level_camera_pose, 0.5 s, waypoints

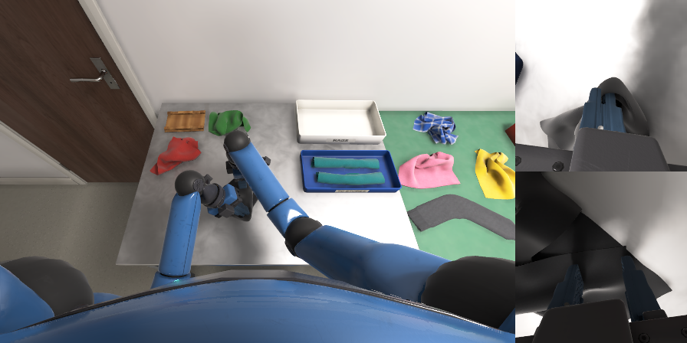R -59 762 403, 1 100 0, -13 0 99, 44. L -44 711 259, 58 82 -2, -76 53 -37, 3. Base. Head 0 60. Camera 785, 0 87 50, 100 0 0
R485691351501600500487500599044 L489678315558582498424553463003 B500500500 E500500

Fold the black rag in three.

R485694351500600500487500599044 L489678315558582498424553463000
